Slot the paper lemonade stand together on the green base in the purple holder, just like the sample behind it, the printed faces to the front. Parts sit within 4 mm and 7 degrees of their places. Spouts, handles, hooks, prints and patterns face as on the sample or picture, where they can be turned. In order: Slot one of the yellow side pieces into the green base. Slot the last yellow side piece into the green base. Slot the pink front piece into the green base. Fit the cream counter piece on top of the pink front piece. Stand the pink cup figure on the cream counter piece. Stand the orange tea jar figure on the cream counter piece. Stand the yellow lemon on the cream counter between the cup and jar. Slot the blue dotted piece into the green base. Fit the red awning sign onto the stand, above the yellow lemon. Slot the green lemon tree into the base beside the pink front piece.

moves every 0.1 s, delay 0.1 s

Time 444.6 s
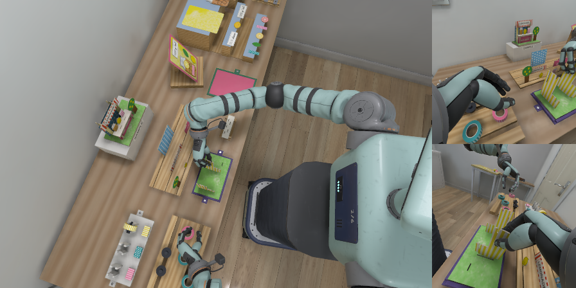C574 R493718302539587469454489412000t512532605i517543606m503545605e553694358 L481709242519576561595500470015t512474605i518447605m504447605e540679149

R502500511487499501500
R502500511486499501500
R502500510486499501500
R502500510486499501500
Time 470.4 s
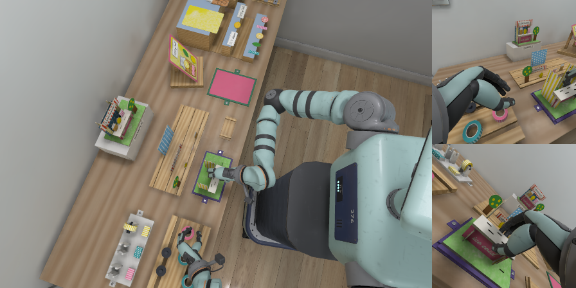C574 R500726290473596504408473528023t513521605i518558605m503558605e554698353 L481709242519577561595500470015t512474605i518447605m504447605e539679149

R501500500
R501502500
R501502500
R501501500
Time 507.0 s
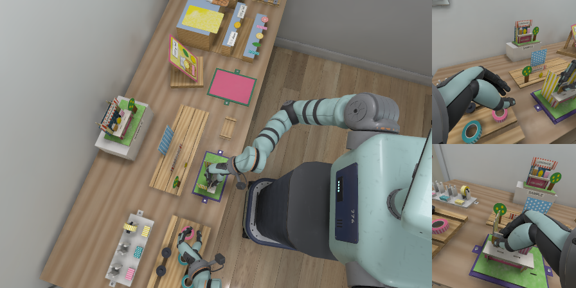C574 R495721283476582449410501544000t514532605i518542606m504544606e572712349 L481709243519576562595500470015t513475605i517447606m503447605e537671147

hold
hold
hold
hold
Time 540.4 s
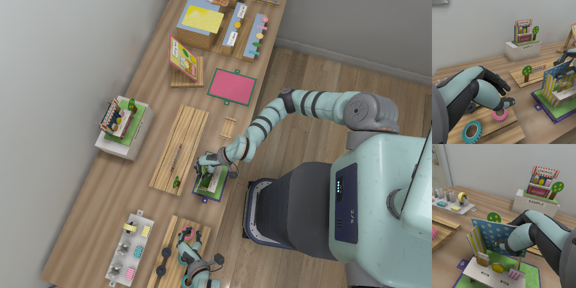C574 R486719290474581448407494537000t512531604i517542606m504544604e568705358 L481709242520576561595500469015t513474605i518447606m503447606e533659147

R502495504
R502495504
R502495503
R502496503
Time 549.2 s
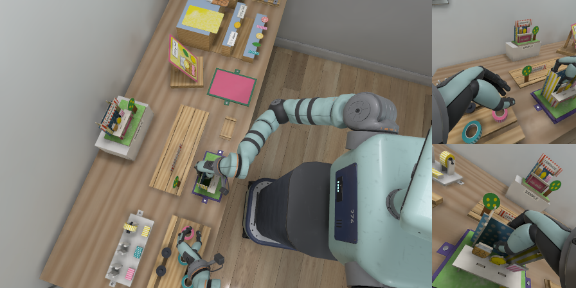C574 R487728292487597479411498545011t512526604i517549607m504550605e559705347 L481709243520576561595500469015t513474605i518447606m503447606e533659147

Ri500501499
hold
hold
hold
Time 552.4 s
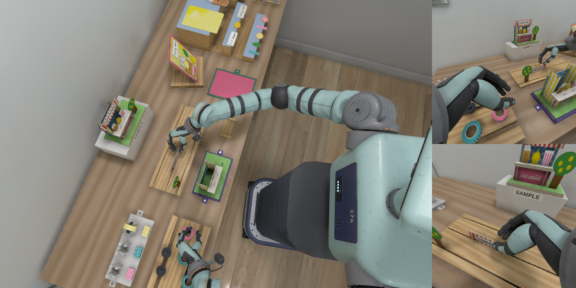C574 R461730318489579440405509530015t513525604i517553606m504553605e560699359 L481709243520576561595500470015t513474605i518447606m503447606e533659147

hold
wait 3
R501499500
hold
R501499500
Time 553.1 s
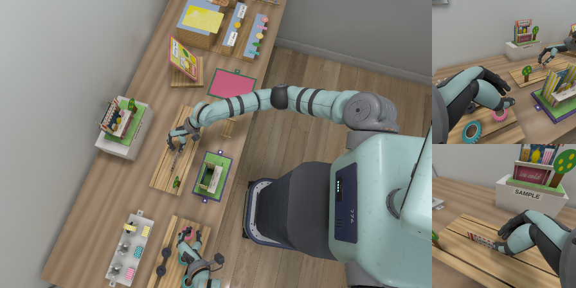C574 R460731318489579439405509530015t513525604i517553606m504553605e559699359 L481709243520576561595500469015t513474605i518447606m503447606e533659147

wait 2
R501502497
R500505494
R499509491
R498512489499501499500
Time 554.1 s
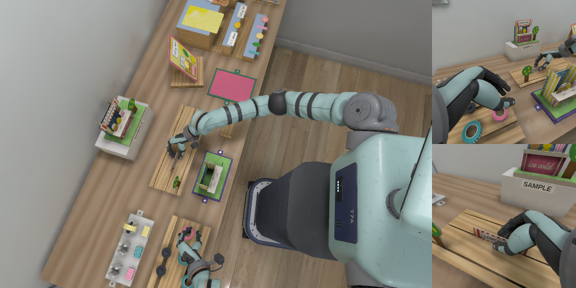C574 R459737313489578439405510530015t513525604i517553606m504553605e558701354 L481709243520576561595500469015t513474605i518447606m503447606e533659147

hold
Rt500503500i501495500m500497500
Rt500505500i501493500m500495500
Rt500505500i500493499m500495500
Rt500505500i500493499m500495500
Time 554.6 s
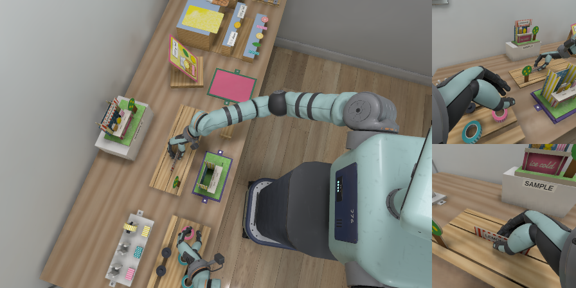C574 R459738312489578439405510530010t513527604i518550606m504551605e558701353 L481709243520576561595500469015t513474605i518447606m503447606e533659147

Rt500505500i500494500m500495500
Rt500504500i500496500m500495500
Rt500501500i500499500m500499500
Rt500505498i499497498m500499499
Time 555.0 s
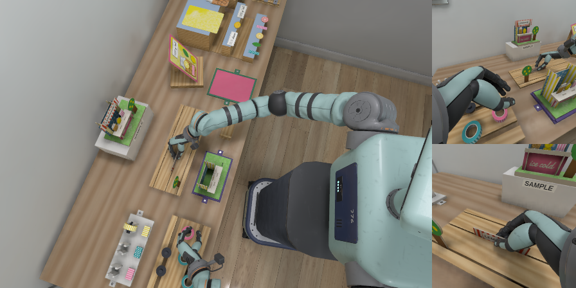C574 R459738312489578439405510530001t513532605i518544606m504546606e558701353 L481709243520576561595500469015t513474605i518447606m503447606e533659147

R501498500t500506498i499497498
R500493500t500508498i499495499m500497499
R500488501t501507498
R500485501t501506498
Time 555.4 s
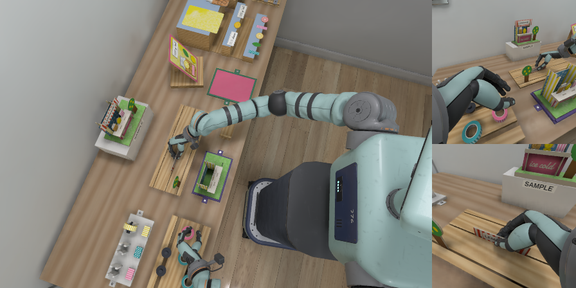C574 R459737312489578439405510530000t513533605i517544605m503545605e558701354 L481709243520576561595500469015t513474605i518447606m503447606e533659147

R500485500i500494498m500498499
R500490500
hold
hold
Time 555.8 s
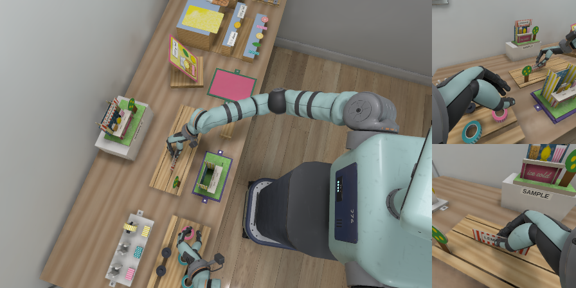C574 R459732312489578439405510530000t513532605i518543606m503544605e557699355 L481709243520576561595500469015t513474605i518447606m503447606e533659147

R501498500
R502497500
R506495500
R510491499500500501500
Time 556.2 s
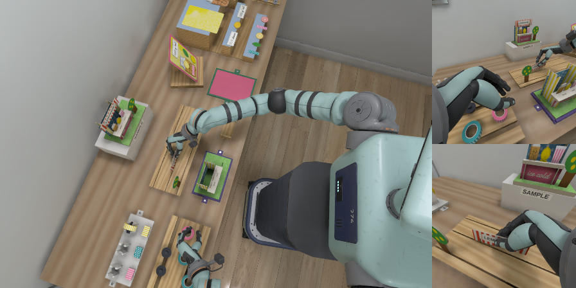C574 R459732312489578439405510530000t513532605i518543606m503544605e557699355 L481709243520576561595500469015t513474605i518447606m503447606e533659147

R517482496500501502500
R525474493500502502500
R528467489500502503500
R529464485500501504500
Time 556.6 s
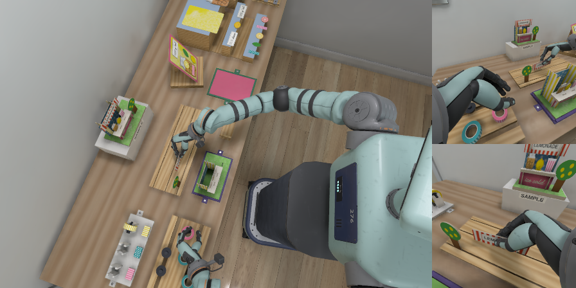C574 R464726311487578439405508531000t513532605i518543606m503544605e562701358 L481709243520576561595500469015t513474605i518447606m503447606e533659147

R530464482500501504500
R529464480500502503500
R530468477500502503500
R532473474500502504500
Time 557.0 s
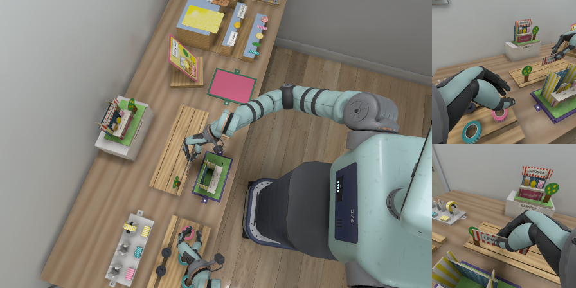C574 R478709303480578440406502535000t513532605i518543606m503544605e567703361 L481709243520576561595500469015t513474605i518447606m503447606e533659147

R531484475500502503500
R527495478500501502500
R519503485
R510507492
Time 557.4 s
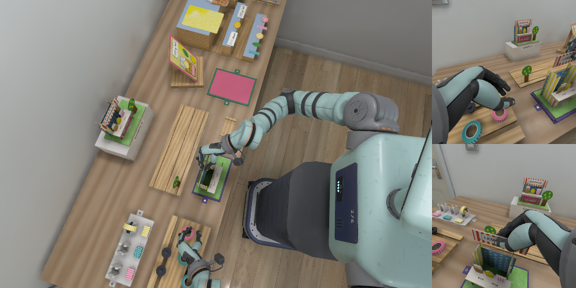C574 R489702294474577441407498537000t513532605i518543606m503544605e569707357 L481709243520576561595500469015t513474605i518447606m503447606e533659147

R505505497
hold
hold
hold
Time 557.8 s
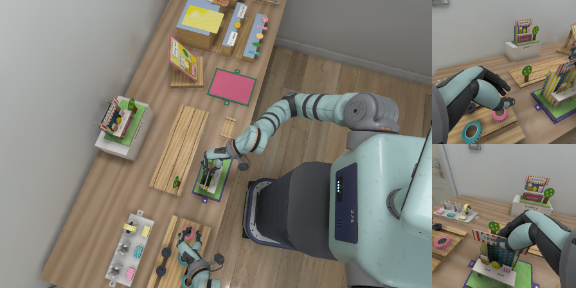C574 R493705291474577441407497537000t513532605i518543606m503544605e571709356 L481709243520576561595500469015t513474605i518447606m503447606e533659147

R501501501500501501500
R501504501
R501505500
R501504500
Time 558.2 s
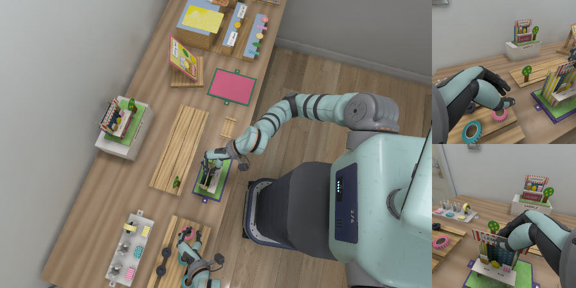C574 R493706291473577442408497538000t513532605i518543606m503544605e572709355 L481709243520576561595500469015t513474605i518447606m503447606e533659147

R502504500499500500500
R502504501
R501504501
R501504501
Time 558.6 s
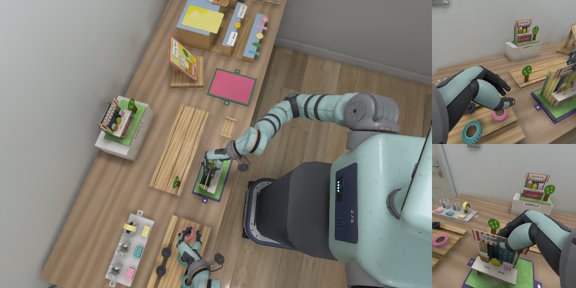C574 R493709291473576441408497538000t513532605i518543606m503544605e574710355 L481709243520576561595500469015t513474605i518447606m503447606e533659147

R501504500
R501505500
R501505500
R501504501
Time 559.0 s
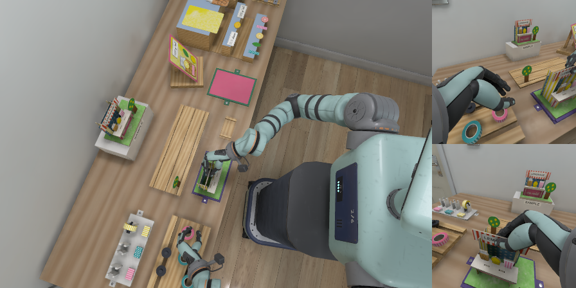C574 R493711291473576441408497538000t513532605i518543606m503544605e575711355 L481709243520576561595500469015t513474605i518447606m503447606e533659147

R501502501e500498503
hold
hold
R501499500
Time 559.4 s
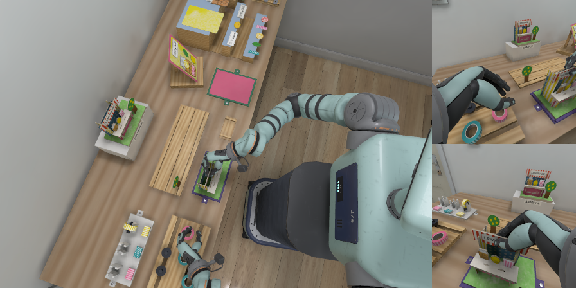C574 R493713291473576441408497538000t513532605i518543606m503544605e576710356 L481709243520576561595500469015t513474605i518447606m503447606e533659147

hold
hold
hold
hold
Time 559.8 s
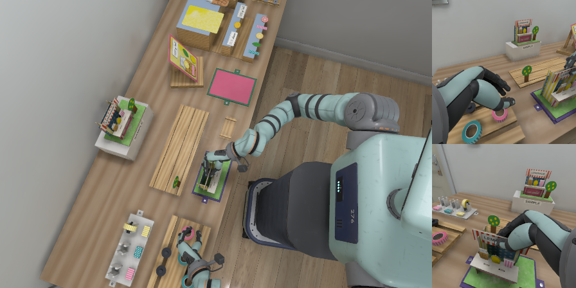C574 R493713291473576441408497538000t513532605i518543606m503544605e576710356 L481709243520576561595500469015t513474605i518447606m503447606e533659147

hold
Rt500505499m500499500
Rt500502500i500498500
Rt500499500i500501500m500501500
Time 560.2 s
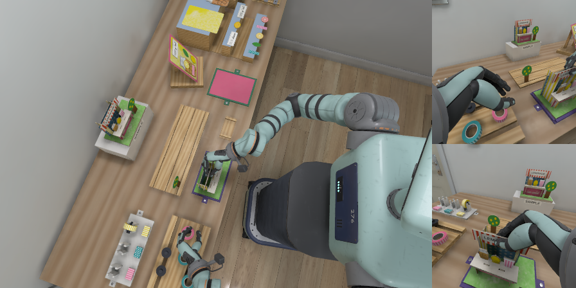C574 R493713291473576441408497538000t513532605i518543606m503544606e576710356 L481709243520576561595500469015t513474605i518447606m503447606e533659147

Ri500501500
Rt500498499i500503500m500502499
Ri500507502m500503500
Rt500495500i500509500m500506500
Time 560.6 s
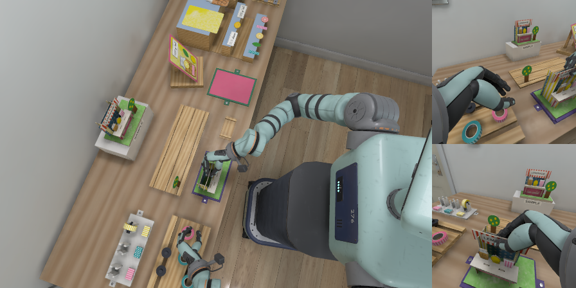C574 R493713291473576441408497538002t513530605i518542606m503546605e576710356 L481709243520576561595500469015t513474605i518447606m503447606e533659147

Rt500494500i500514500m500507500
Rt500496500i500509499
Rt500499500i500504499
hold
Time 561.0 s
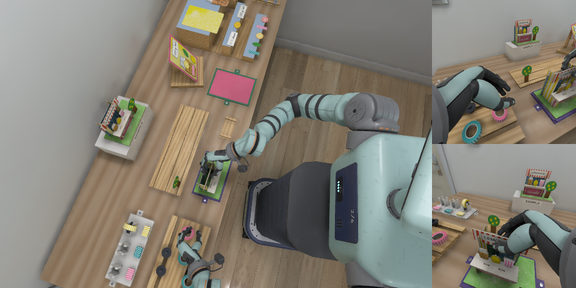C574 R493713291473576441408497538016t513525604i518555606m503553605e576711356 L481709243520576561595500469015t513474605i518447606m503447606e533659147

hold
Ri500499500
hold
hold
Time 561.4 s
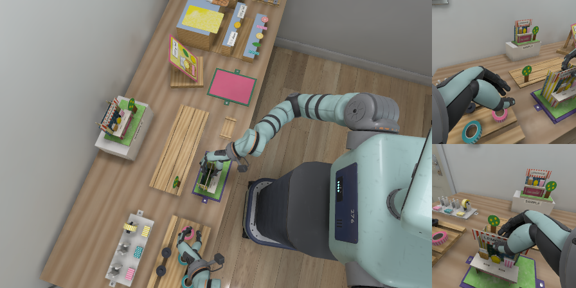C574 R493713291473576441408497538015t513525605i518553605m503553605e576711356 L481709243520576561595500469015t513474605i518447606m503447606e533659147

hold
hold
hold
hold
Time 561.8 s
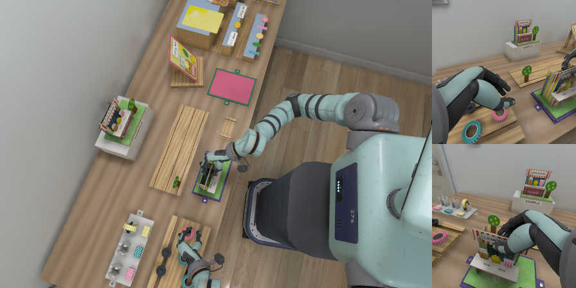C574 R493713291473576441408497538015t513525605i518553605m503553605e576711356 L481709243520576561595500469015t513474605i518447606m503447606e533659147

hold
hold
hold
hold
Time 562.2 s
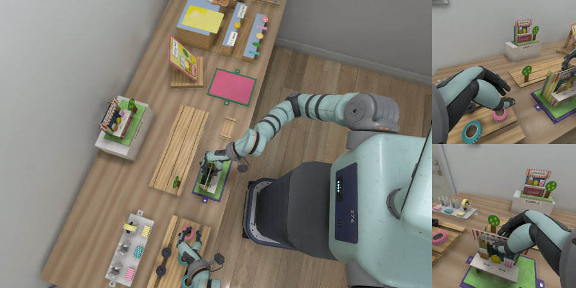C574 R493713291473576441408497538015t513525605i518553605m503553605e576711356 L481709243520576561595500469015t513474605i518447606m503447606e533659147

hold
R502493503
R502487506
R499482510501500499500
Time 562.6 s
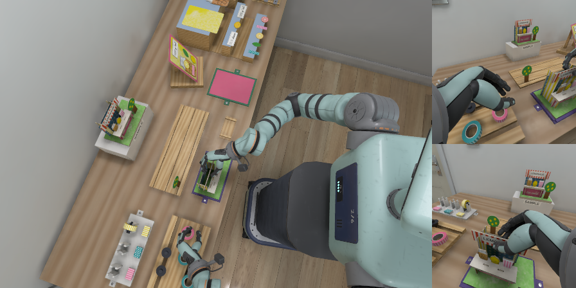C574 R493712291473576441408497538015t513525605i518553605m503553605e575710356 L481709243520576561595500469015t513474605i518447606m503447606e533659147

R493481512503499498500
R478492512505498495500
R465506511507497493500
R461520506509496491500
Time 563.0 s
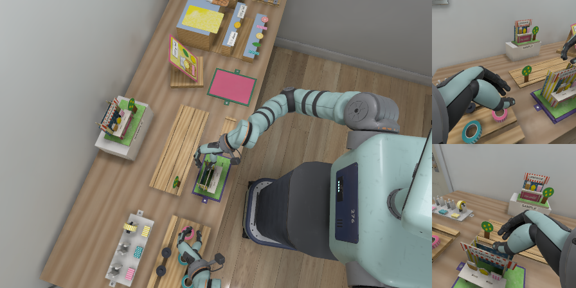C574 R488706296477580444407499537015t513525605i518553605m503553605e569705359 L481709243520577561595500470015t513474605i518447606m503447606e533659147

R461529500510496490500
R465531497509496491500
R470528496508497493500
R479520497506498496500
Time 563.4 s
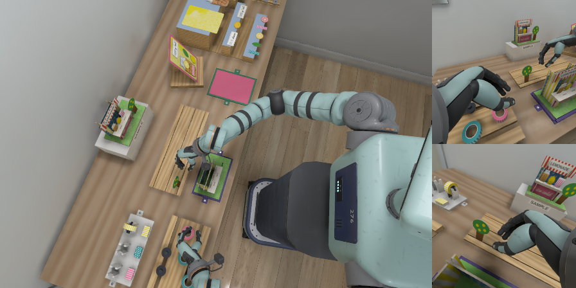C574 R470720297494589456405509531015t513525605i518553605m503553605e555699353 L481709243520576561595500470015t513474605i518447606m503447606e533659147

R488511499503499498500
R495505500
hold
hold
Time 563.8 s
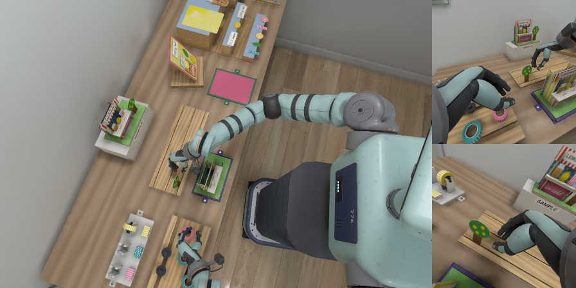C574 R465725297498591459405511530015t513525605i518553605m503553605e550696349 L481709243520576561595500469015t513474605i518447606m503447606e533659147

hold
hold
R500501497
R499504493
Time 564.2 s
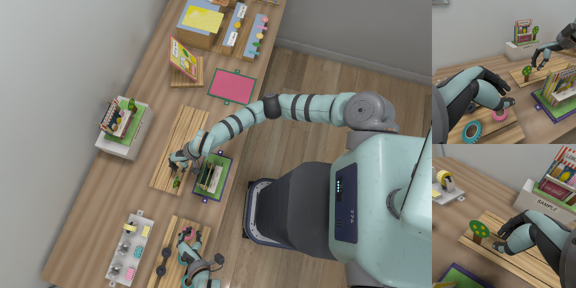C574 R465725297498591459405511530015t513525605i518553605m503553605e550696348 L481709243520576561595500469015t513474605i518447606m503447606e533659147

R498507488
R498510485
R498511483
R497511483
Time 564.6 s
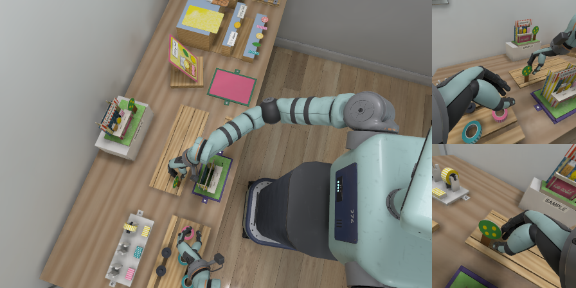C574 R464729292498591459405511530015t513525605i518553605m503553605e549697344 L481709243520576561595500470015t513474605i518447606m503447606e533659147

R498509487
R499505492
R500501497
hold
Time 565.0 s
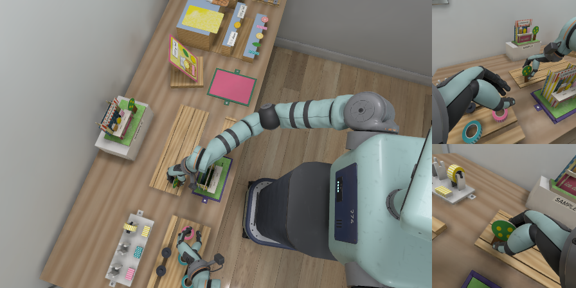C574 R462733286498591459405511530015t513525605i518553605m503553605e547698339 L481709242520576561595500469015t513474605i518447606m503447606e533659147

hold
Rt500503500i500498500m500498500
Rt500505500i500496500m500495500
Rt500505500i500496500
Rt500505500i500495500m500495500
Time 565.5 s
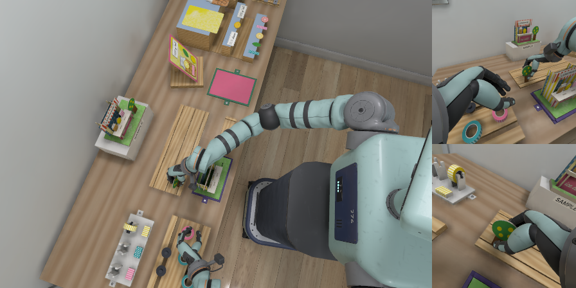C574 R462734285498591459405511530009t513528605i518551605m503550605e547698339 L481709242520576561595500469015t513474605i518447606m503447606e533659147

Rt500505500i500495500m500495500
Rt500505500i500495500m500495500
Rt500505500i500495500m500495500
R501493501t500503498i500499499m500500499
